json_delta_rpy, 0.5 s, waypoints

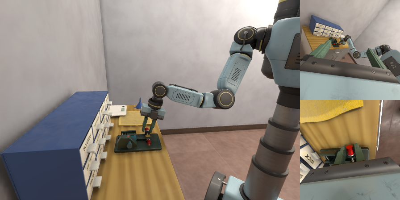R 435 -529 848, 22 -16 -96, -68 68 -27, 27. L 494 112 1247, -4 -100 -7, -92 1 39, 110. Camera 929 -132 1226, -75 -58 -33, -61 79 1

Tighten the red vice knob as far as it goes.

{"right": {"position": {"x": 2.4, "y": -2.0, "z": 2.0}, "rotation": {"roll": 23.2, "pitch": 21.0, "yaw": 4.4}}, "left": {"position": {"x": -0.1, "y": -0.2, "z": 0.1}}}
